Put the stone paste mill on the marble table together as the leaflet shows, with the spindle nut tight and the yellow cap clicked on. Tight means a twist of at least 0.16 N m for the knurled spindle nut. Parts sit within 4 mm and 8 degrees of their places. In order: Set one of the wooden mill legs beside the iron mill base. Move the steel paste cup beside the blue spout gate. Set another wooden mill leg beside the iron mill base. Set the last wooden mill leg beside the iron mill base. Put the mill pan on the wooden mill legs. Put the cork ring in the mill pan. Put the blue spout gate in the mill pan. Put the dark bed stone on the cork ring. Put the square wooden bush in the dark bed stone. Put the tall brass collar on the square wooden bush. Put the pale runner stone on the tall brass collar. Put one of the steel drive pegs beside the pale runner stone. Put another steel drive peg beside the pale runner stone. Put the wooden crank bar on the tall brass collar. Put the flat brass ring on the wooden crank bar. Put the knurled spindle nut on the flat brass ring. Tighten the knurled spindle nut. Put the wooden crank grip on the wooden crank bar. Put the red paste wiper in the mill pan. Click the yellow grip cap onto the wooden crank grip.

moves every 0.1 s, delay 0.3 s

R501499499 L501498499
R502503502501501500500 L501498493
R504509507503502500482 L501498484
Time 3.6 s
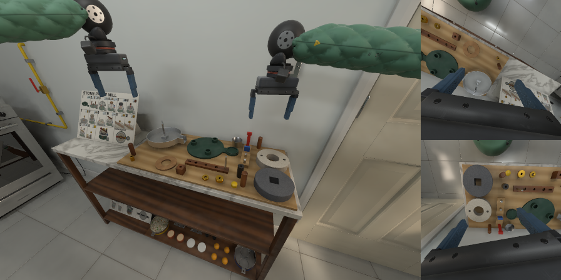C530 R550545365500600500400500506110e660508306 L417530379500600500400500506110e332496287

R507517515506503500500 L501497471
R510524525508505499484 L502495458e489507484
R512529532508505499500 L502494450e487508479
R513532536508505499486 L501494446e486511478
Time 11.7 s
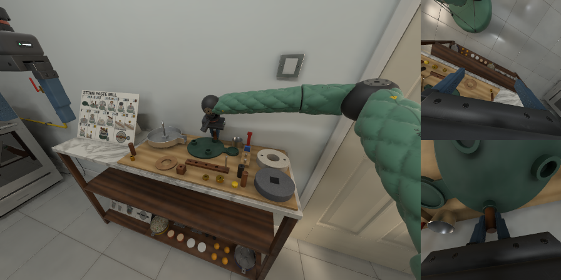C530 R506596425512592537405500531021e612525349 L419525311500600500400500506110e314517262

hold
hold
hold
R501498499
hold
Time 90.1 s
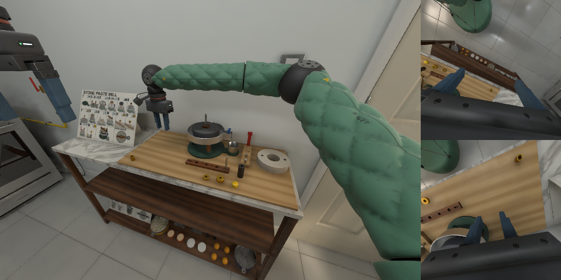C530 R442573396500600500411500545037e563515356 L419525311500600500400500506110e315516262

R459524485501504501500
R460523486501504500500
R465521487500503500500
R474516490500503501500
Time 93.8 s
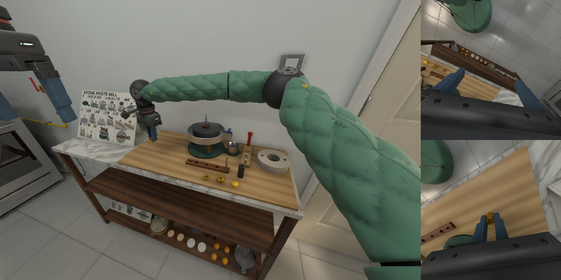C530 R434582393499600500416499554016e554518356 L420525311500600500400500506110e315516262

R546470513e530491495
R545471513e529492494
R545473513e528494494
R546475514e528495493
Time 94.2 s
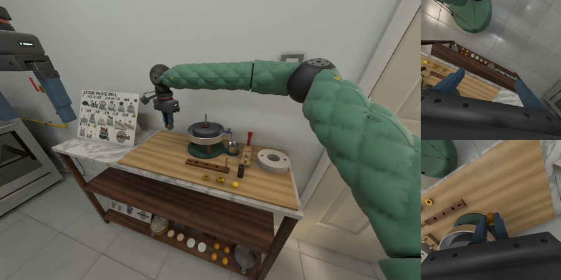C530 R457568400499600500416499554016e575512354 L419525311500600500400500506110e315516262

R547475514
R546479513
R545483513
R538490511
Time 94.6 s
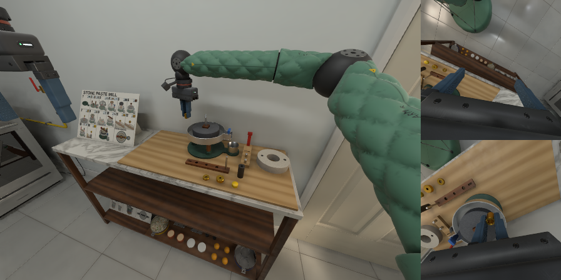C530 R474558406499600500416500554016e587508351 L419525311500600500400500506110e315517262

R526500507
R514505504
R506503501
hold
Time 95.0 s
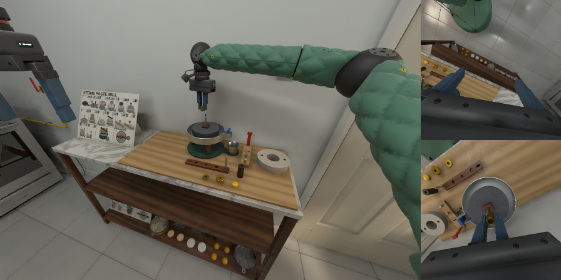C530 R491553412499600500416500554016e599508347 L419525311500600500400500506110e314517262

hold
hold
R501499499
R501502499
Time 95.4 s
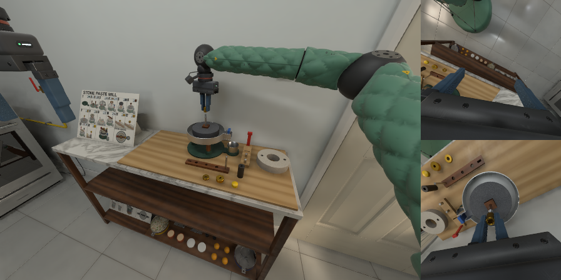C530 R494555413500600500416500554016e602509347 L419525311500600500400500506110e314517262

R501504499
R501504499
R501504499e496502502
R501504499
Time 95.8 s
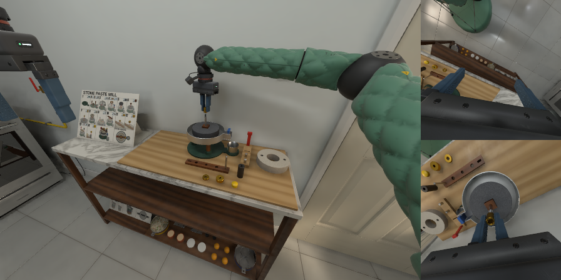C530 R494556413500600500416500554016e602510347 L419525311500600500400500506110e314517262

R501503499
R501503499
hold
hold
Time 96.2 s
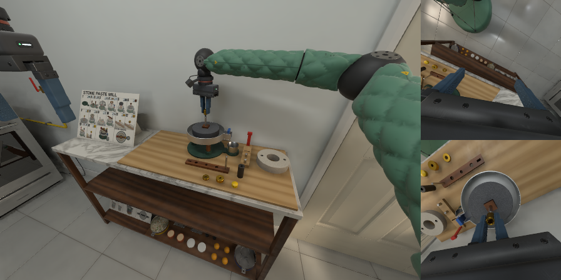C530 R494558413500600500416500554016e602510347 L419525311500600500400500506110e314517262

hold
R501502498
R501508498
R502514499
R502516499
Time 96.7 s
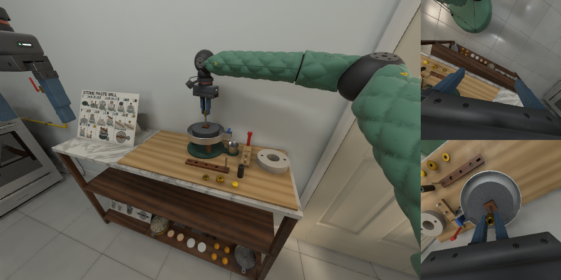C530 R494559413500600500416500554016e602510347 L419525311500600500400500506110e314517262

R501517499
R501518499
R501514498501500500500
R501509498501500500514
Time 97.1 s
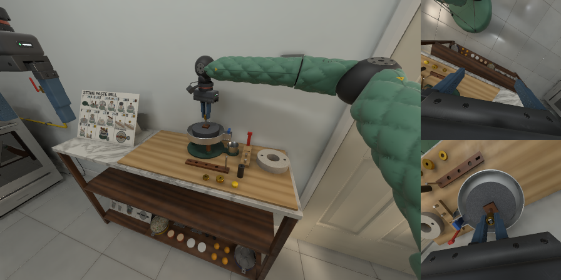C530 R494566413500600500416500554016e603514348 L419525311500600500400500506110e314517262

R501504499
R501501499
hold
R501497499
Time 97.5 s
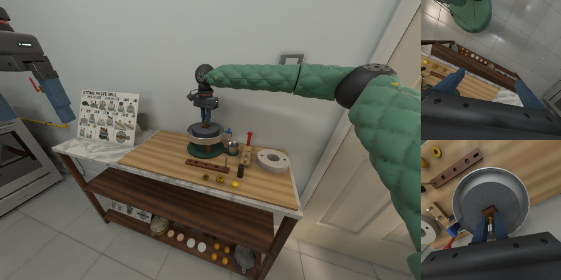C530 R494572412500600501416500554019e604517349 L419525311500600500400500506110e314517262

R501490499
R501481499
R501471499
R501464498e491485498
